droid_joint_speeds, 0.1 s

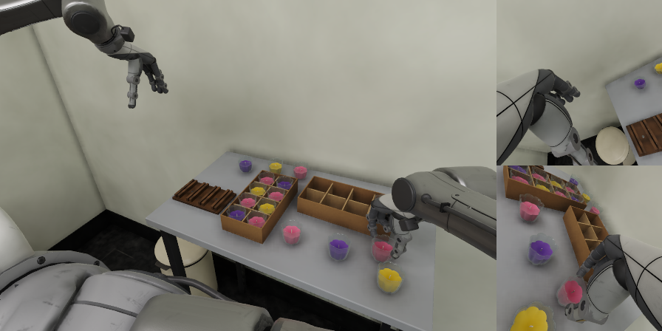R joints 14 96 -27 117 96 -39 -11, 532 -470 852, 0 0 -100, 81 59 1, 30, tips 13 17 134, 16 80 135, 7 47 80, -11 43 71. L joints 103 62 -72 97 -99 81 -121, 631 133 1114, 0 0 -100, -100 0 0, 104, tips 9 10 133, 25 -112 135, 6 -113 135, -11 -113 131. Torso joints 625. Base. Camera 13 -375 1339, 80 31 -52, 33 -94 -6

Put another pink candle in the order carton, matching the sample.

[-0.01, 0.03, 0.01, 0.02, 0.02, 0.00, 0.01, 0.86, 0.000, 0.038, -0.005, 0.001, -0.038, -0.010, 0.000, 0.000, -0.015, 0.000, 0.000, 0.000, 0.00, 0.00, 0.00, 0.00, 0.00, 0.00, 0.00, 0.00, 0.000, 0.000, 0.000, 0.000, 0.000, 0.000, 0.000, 0.000, 0.000, 0.000, 0.000, 0.000, 0.000, 0.000, 0.000, 0.00]
